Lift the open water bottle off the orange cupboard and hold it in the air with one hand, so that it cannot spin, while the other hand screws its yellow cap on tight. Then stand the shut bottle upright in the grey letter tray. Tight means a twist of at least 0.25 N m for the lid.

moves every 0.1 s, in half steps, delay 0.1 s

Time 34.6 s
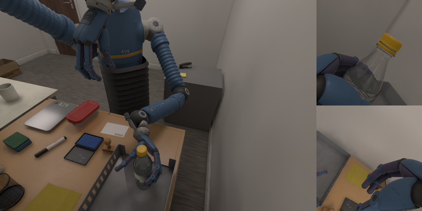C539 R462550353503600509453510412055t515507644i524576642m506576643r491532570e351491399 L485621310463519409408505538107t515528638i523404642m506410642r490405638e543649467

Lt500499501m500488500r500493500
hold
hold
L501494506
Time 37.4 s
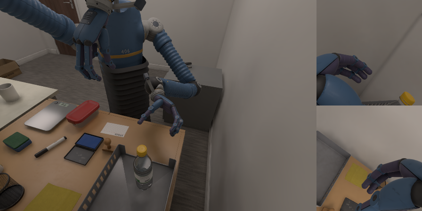C539 R462550353503600509453510412055t515507644i524576642m506576643r491532570e351491399 L501598343463519409408505538107t515519641i523398642m506398642r490398638e567648484

done
